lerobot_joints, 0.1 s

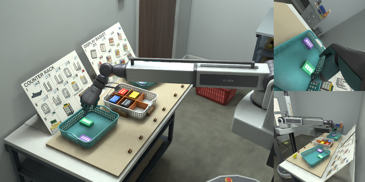R joints -30 86 300 34 -62 -84, 741 515 116, 26 6 -96, -16 99 2, 37, tips 15 9 122, 15 86 123, 7 36 86, -8 31 79, -18 32 70. Torso joints 704. Base. Camera -297 1367 1139, 54 -63 -56, -76 -65 1
{"j1.pos": -30.4, "j2.pos": 86.1, "j3.pos": 300.0, "j4.pos": 34.2, "j5.pos": -61.8, "j6.pos": -83.8, "grip.pos": 40, "thumb_x.pos": 14.7, "thumb_y.pos": 8.8, "thumb_z.pos": 122.5, "index_x.pos": 15.0, "index_y.pos": 85.7, "index_z.pos": 122.7, "middle_x.pos": 6.7, "middle_y.pos": 36.4, "middle_z.pos": 86.1, "ring_x.pos": -8.5, "ring_y.pos": 31.3, "ring_z.pos": 78.5, "little_x.pos": -17.8, "little_y.pos": 32.0, "little_z.pos": 70.2, "t1.pos": 704.2, "forward.pos": 0.0, "left.pos": 0.0, "turn_left.pos": 0.0}

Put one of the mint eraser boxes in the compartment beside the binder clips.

{"j1.pos": -30.4, "j2.pos": 85.4, "j3.pos": 301.1, "j4.pos": 34.4, "j5.pos": -61.2, "j6.pos": -84.2, "grip.pos": 32, "thumb_x.pos": 14.7, "thumb_y.pos": 14.8, "thumb_z.pos": 121.5, "index_x.pos": 15.0, "index_y.pos": 79.7, "index_z.pos": 122.7, "middle_x.pos": 6.7, "middle_y.pos": 36.3, "middle_z.pos": 85.5, "ring_x.pos": -8.5, "ring_y.pos": 31.1, "ring_z.pos": 77.4, "little_x.pos": -17.5, "little_y.pos": 32.2, "little_z.pos": 70.7, "t1.pos": 704.2, "forward.pos": 0.0, "left.pos": -0.1, "turn_left.pos": 0.0}
